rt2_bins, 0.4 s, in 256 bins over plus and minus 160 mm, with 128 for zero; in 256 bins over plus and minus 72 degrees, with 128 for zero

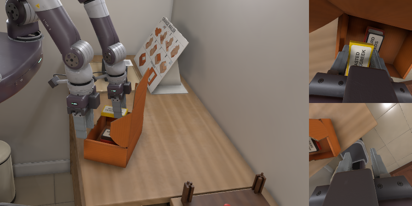R 390 -253 214, 9 -1 -100, -16 -99 0, 44. L 458 22 121, 14 1 -99, -12 -99 -3, 51. Base. Camera 574 -1072 788, 0 87 -49, 99 5 11

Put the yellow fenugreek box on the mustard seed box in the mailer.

0 128 128 128 128 128 128 135 134 101 89 128 128 124 127 128 128 128
